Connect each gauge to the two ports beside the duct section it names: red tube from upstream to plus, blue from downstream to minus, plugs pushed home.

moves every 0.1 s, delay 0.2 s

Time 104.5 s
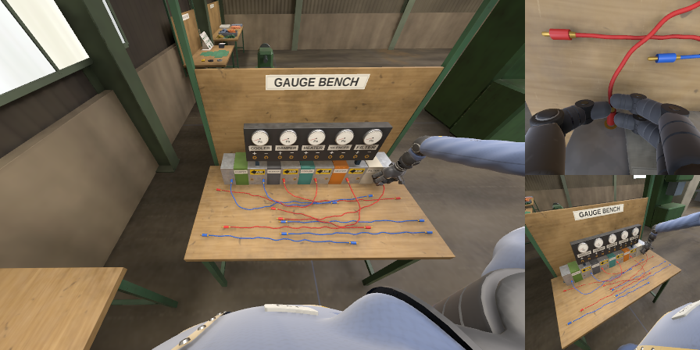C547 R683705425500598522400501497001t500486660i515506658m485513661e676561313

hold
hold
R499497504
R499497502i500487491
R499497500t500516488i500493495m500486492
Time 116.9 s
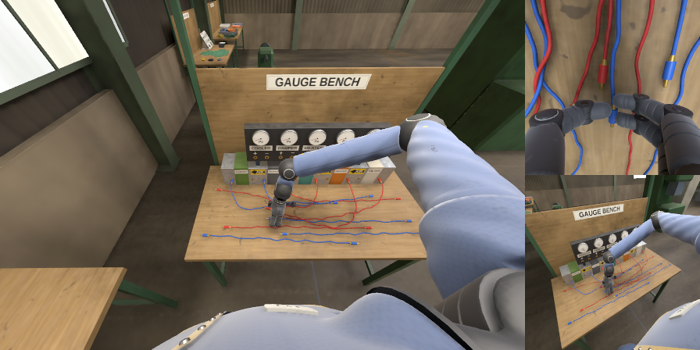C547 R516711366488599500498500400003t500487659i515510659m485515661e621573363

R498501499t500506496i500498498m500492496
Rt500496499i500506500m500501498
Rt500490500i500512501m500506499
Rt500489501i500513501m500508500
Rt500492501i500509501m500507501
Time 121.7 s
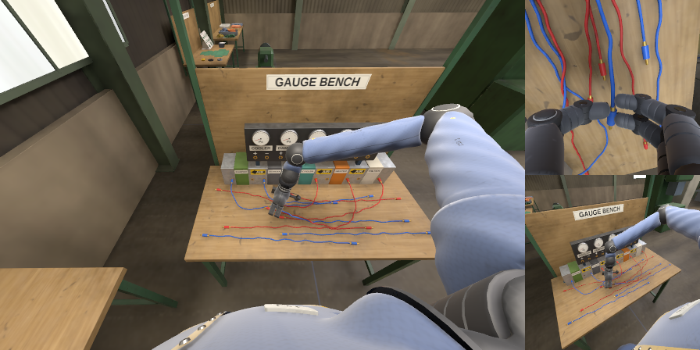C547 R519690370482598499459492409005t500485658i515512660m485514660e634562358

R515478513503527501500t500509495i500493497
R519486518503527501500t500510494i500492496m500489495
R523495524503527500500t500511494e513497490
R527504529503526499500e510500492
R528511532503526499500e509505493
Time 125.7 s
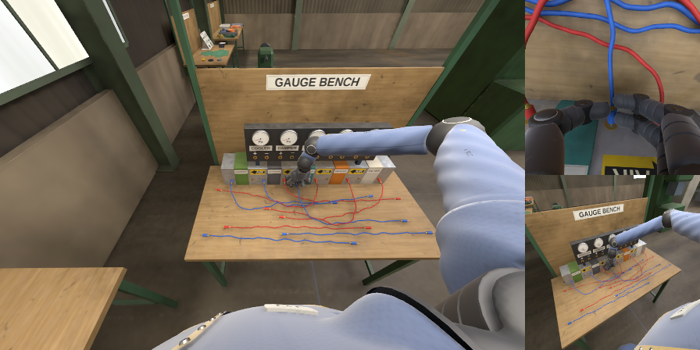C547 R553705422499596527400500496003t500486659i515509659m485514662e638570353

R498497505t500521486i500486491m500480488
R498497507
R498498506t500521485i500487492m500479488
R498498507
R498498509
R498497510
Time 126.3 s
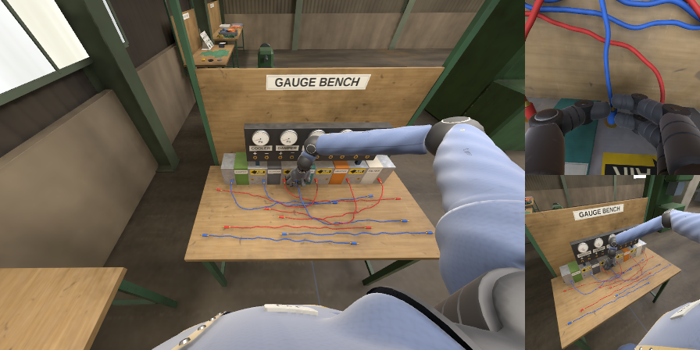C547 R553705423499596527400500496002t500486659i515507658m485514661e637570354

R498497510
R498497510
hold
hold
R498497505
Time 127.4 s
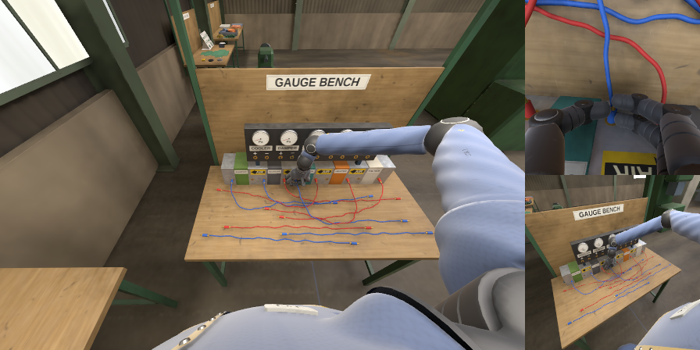C547 R553706424499596527400500496003t500486659i515509658m485514661e637571354

Rt500495500i500506501m500504501
R499496497t500499499i500501500m500501500
R499495497
R500491496t500501500
R500487494
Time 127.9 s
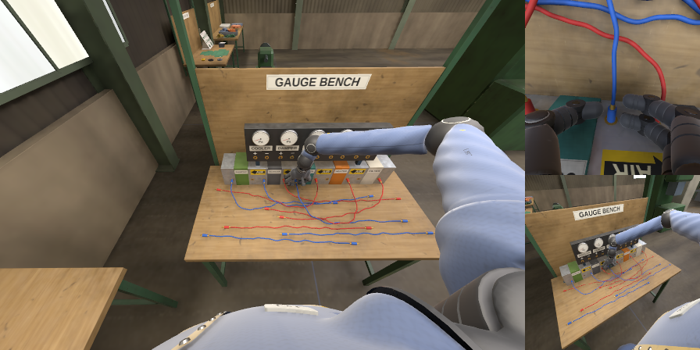C547 R553705424499596527400500495024t500476659i515523660m485522660e638570353

R499483489e507491497
R499480483500498500500e509489495
R498478474500497500500e513488492
R496479466499495500500e515490490
R489482463499491499500
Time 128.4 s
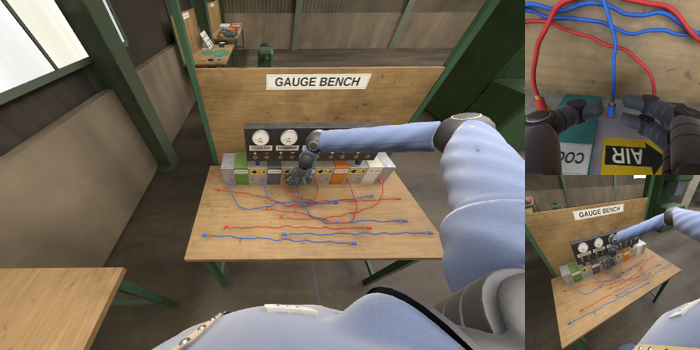C547 R553698419498596527400500494023t500477659i515522660m485522660e641566351

R481484464498487499500
R468489466497483499500
R458493469497479499500
R451496472497476499500e478500517
R449497473497475499500e472499520
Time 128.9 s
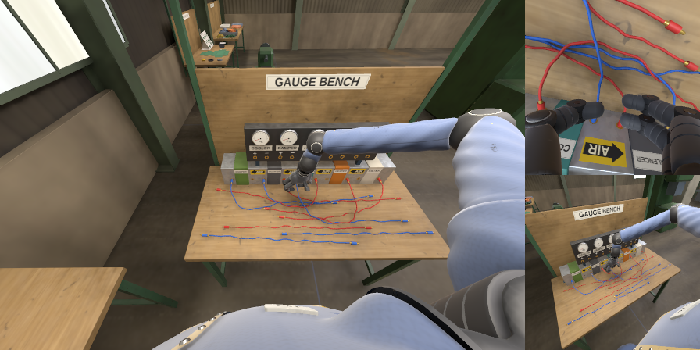C547 R542689400493597524404500470023t500477659i515522660m485522660e642562352

R447496473498474499500e467500521
R447496472498475498500e466501522
R447496472498475498500e463502522
R447497472498474498500e459501522
R448497473498474498500e455501521
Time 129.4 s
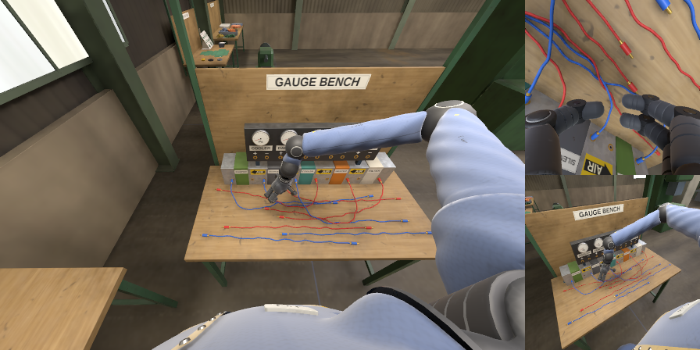C547 R518688386487598516425501434023t500477659i515522660m485522660e628562361

R448497473498475498500e452501520
R448498473498476498500e449500519
R451500474499477498500
R456504477500481498500
R462509480499486498500
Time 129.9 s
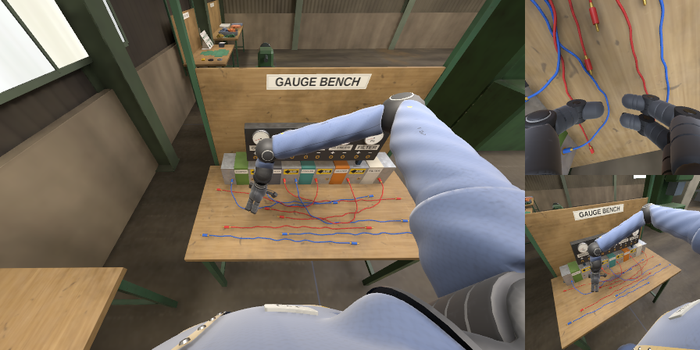C547 R490687371486599506464500407023t500477659i515522660m485522660e602561373

R469515483499490499500
R474519486500494500500
R477521487500496500500e475515502
R478522488500497500500
R478522488501497500500
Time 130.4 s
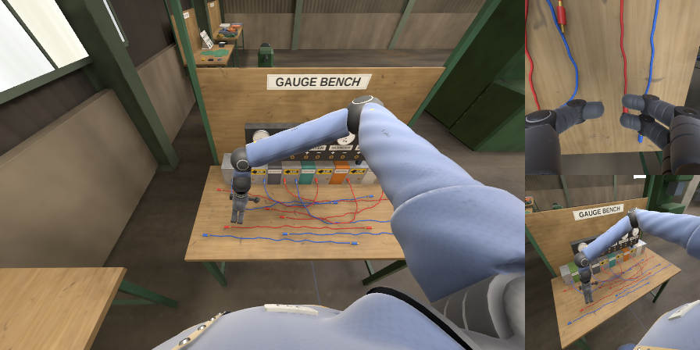C547 R472694361488599501489500401023t500477659i515522660m485522660e580567378

R479522489501497500500
R482518490500497500500
R485514492
R490509494500499500500
R495505496
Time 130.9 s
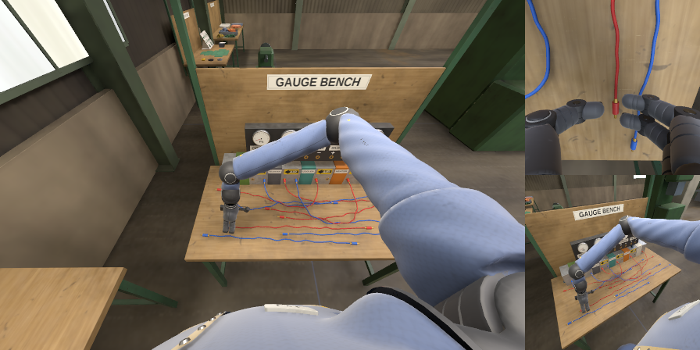C547 R461706356488599501495500400023t500477659i515522660m485522660e567576378

R498501498
hold
hold
R499501499498499500500
R499503499496498501500
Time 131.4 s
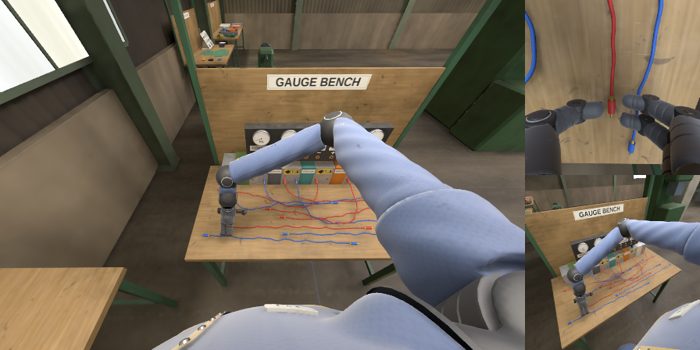C547 R458709354488599500496500400023t500477659i515522660m485522660e563579377

R500507500494498501500
R501510501493497500500
R500512500
R499512499t500504500i500496500m500496500
R499509498t500502499i500498499m500498499
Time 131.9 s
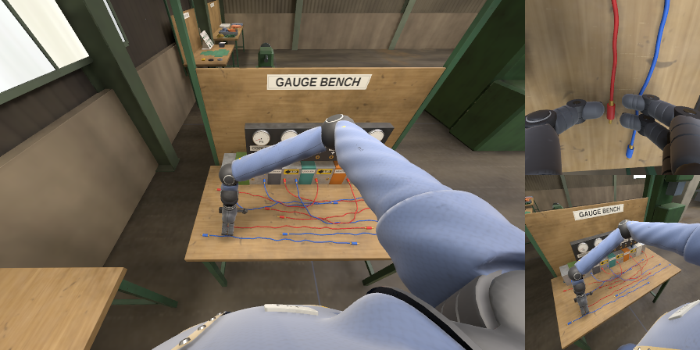C547 R458714355488599490500490400023t500477659i515522660m485522660e565582376

R499504499t500502500i500497500m500497500
R499502499t500502499i500498499m500498499
Rt500505498i500495498m500495498
Rt500509496i500492497m500492497
Rt500508496m500493497
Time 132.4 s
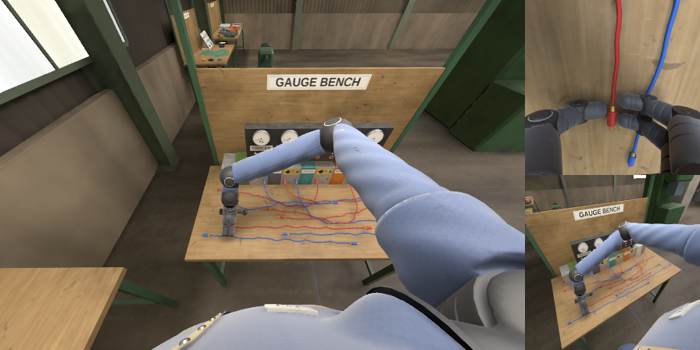C547 R458716355488599491500491400016t500480657i515519659m485518659e565584376

R500499499t500507497i500494498m500494498
R500495499t500505499i500496500m500495499
R499491498t500502500i500499501m500497500e502493502
R499487499t500502500m500497500e502492502
R499485499i500499500e503491502
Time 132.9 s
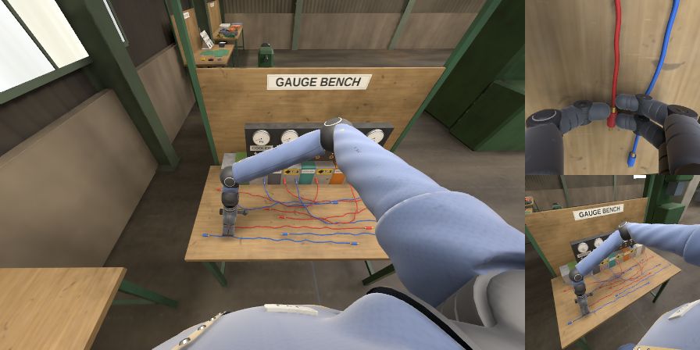C547 R458716354488599491500490400005t500486656i515513658m485514658e565584376

R499485498499500500500i500498500e503491502
R499487498t500503499m500496499
R500491500
hold
R499499499t500504499i500498499
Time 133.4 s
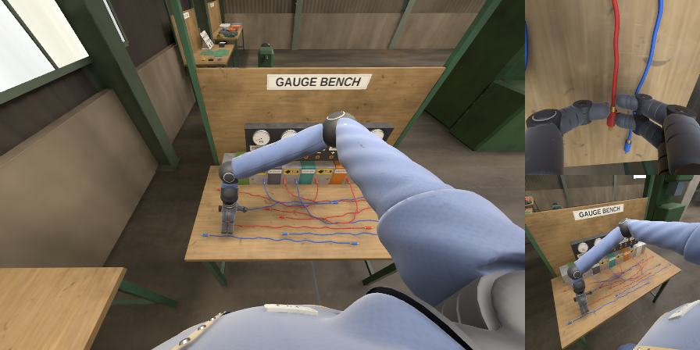C547 R458709354488599490500490401006t500485657i515513659m485514659e566578377

hold
Ri500497499
Rt500503499i500498499
Rt500502499i500499500m500497499
hold
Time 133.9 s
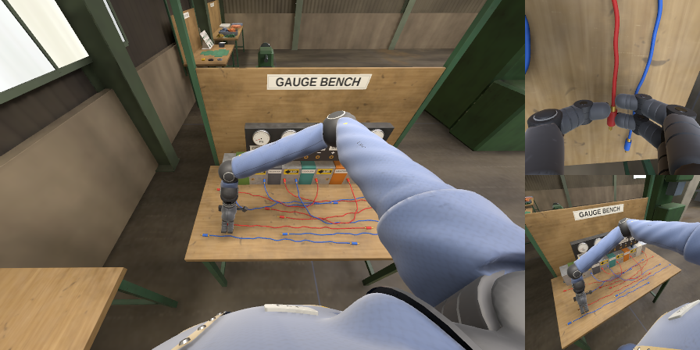C547 R458709354488599490500490401005t500486658i515512659m485514660e566578377

R499500499
hold
hold
hold
R500496499
R500494499501501500500
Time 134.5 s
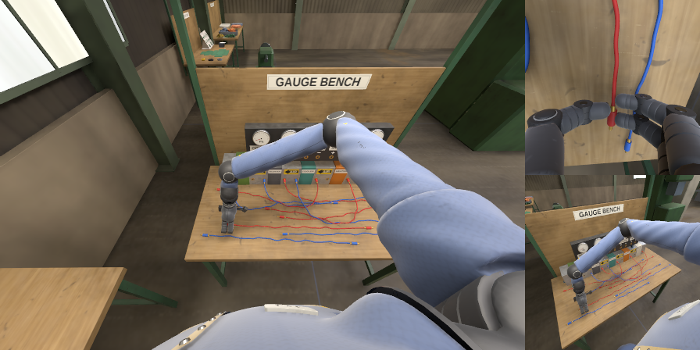C547 R458709354488599490500490401005t500486658i515513660m485514660e566579377

R500489501501503500500
R502485503500506501500
R505482508500511501500
R507482514501516501500
R509483519502520502500
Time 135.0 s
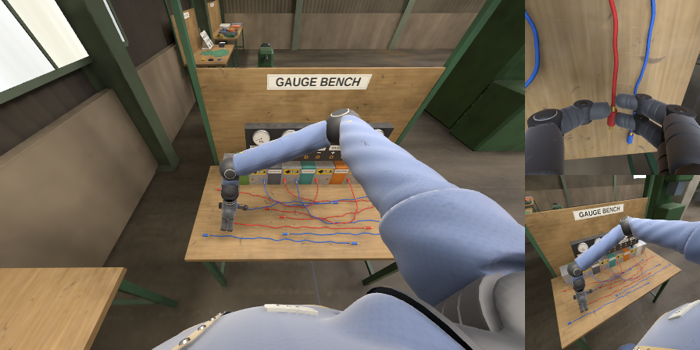C547 R460703357486599492490490401005t500486658i515513660m485514660e570576377

R512486522502524502500i500498499e526497497
R513487525503526502500e525496497
R513488526503527502500e522499496
R513488526503527502500e519500496
R512488527503527501500e515497498
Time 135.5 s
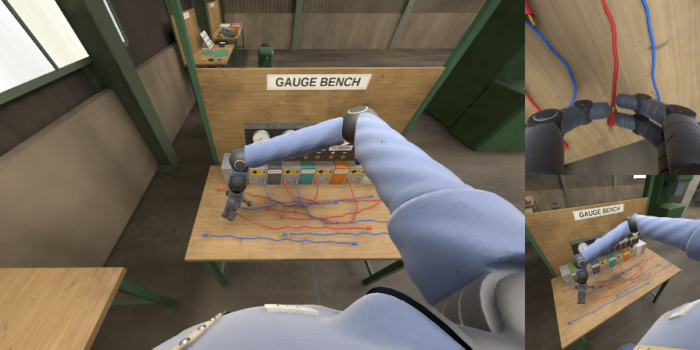C547 R465696368481598502453493412005t500486658i515513660m485514660e580574376

R513489527503528501500
R512488526504527500500
R512488526504527500500
R512490527503526499500
R512494526503524499500e496498501
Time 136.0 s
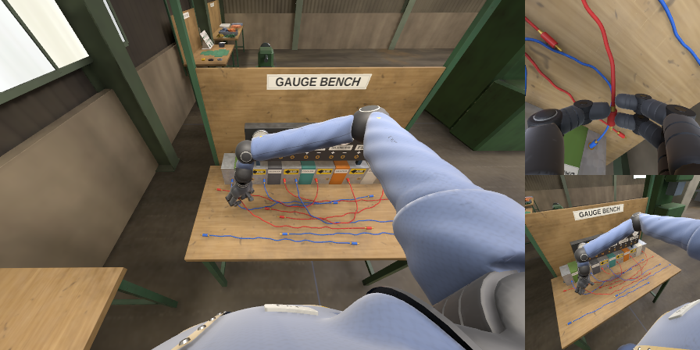C547 R472690384484597517416496446005t500486658i515513660m485514660e587573375

R510499525503522499500e495497502
R510506524503517499500e496504500
R509512523502513499500e497509499
R509519522501510499500e499513498
R509522522501507499500e499513498
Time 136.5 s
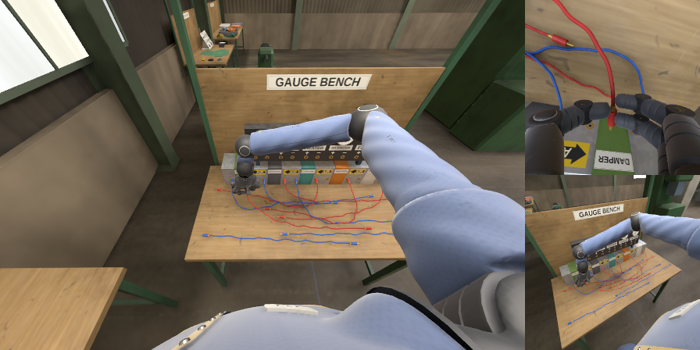C547 R479691398494596526401499483005t500486658i515512660m485514660e586572376

R508523520502506499500e499512498
R507521518502505500500
R506517515501504500500
R505513511501503500500
R503508506501502500500
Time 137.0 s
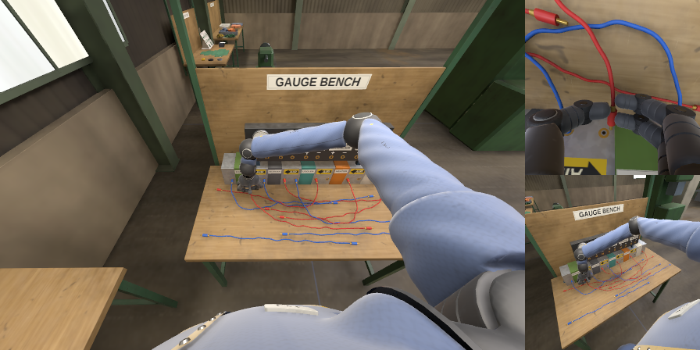C547 R484703410499596527400500496005t500486658i515512660m485514660e584578375

R501504503
hold
hold
hold
hold
R500498502
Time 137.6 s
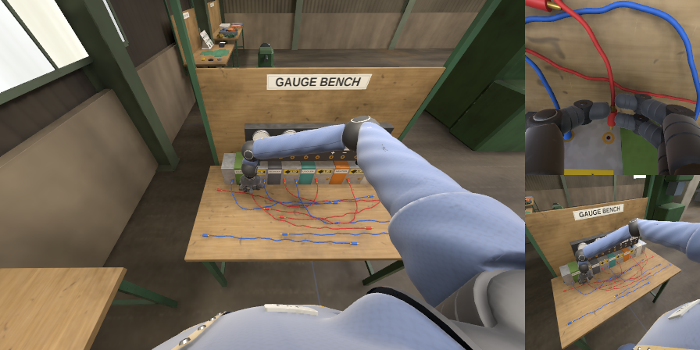C547 R485707413499596528400500498005t500486658i515512660m485514660e584581374

R500498504
R501498506
R501499507500499500500
R501498507
R500498506
R500498505500500499500
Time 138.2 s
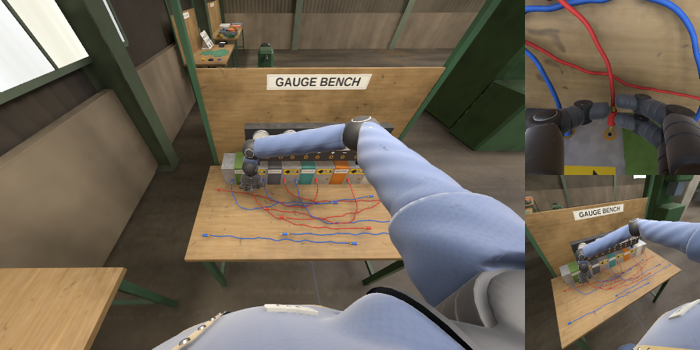C547 R485707416499596528400499497005t500486658i515512660m485514660e585581374

R500499505
R499498504
R499497503
R499496503
R500495502
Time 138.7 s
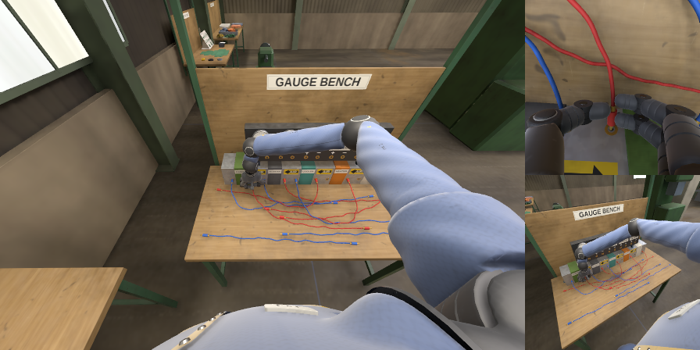C547 R486707419499596528400500497005t500486658i515512660m485514660e584581374

R499495502m500496498
R499496503t500504498i500498499m500495498
hold
Rt500505498i500497499
Rm500494497
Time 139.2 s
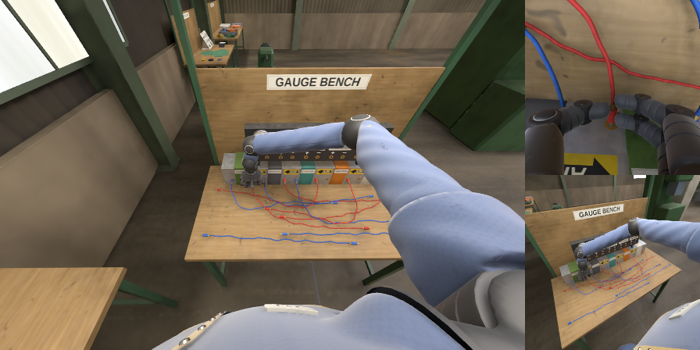C547 R486705421499596528400500497005t500485658i515512659m485514660e583580375

Rt500506497i500497498m500493497
Ri500496498
Rt500507496m500492497
R499498501m500492496
R499498503t500508496i500495498
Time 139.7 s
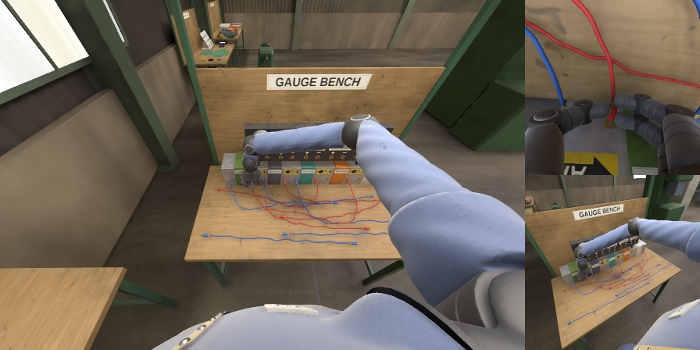C547 R486705421499596528400500497005t500486658i515511659m485514661e583580374

R499497504t500509495i500495497m500491495
R499497505i500494497
R499497505t500510494m500490495
R499498505i500493496
R499498505t500511494m500489495
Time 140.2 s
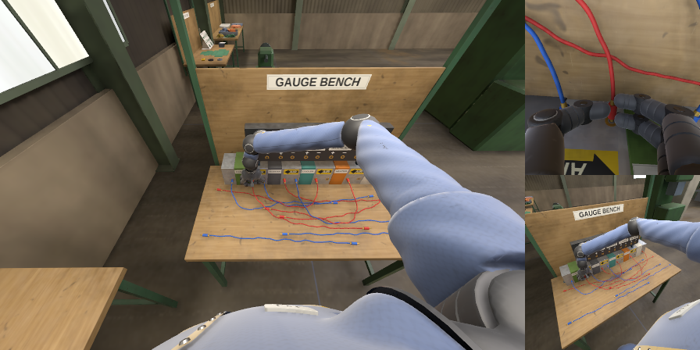C547 R486705423500596528400500497005t500485659i515511659m485514661e583580375

R499498506t500512493i500492496
hold
hold
Rt500513492i500491495m500488494
hold
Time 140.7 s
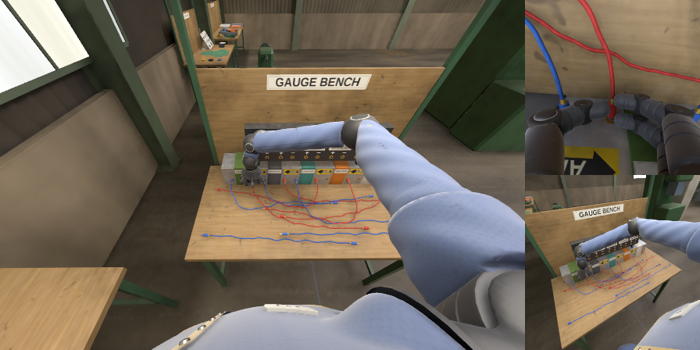C547 R486705424499596528400500497005t500485659i515511660m485514661e583580375

Rt500514491m500487494
hold
Rt500515490i500490494m500487493
hold
Rt500516490i500489494m500486493
hold
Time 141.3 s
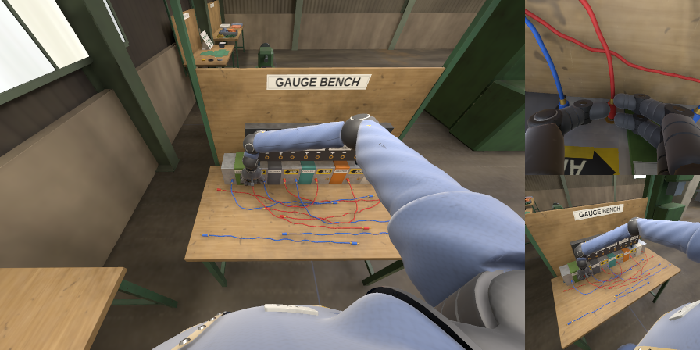C547 R485705424499596528400500496004t500485659i515511660m485514660e583580375

Rt500517489i500488493m500485492
hold
Rt500518488m500484492
hold
Rt500519487i500487492m500483491
hold
R499498503t500520486i500486491
R499498497e499497501
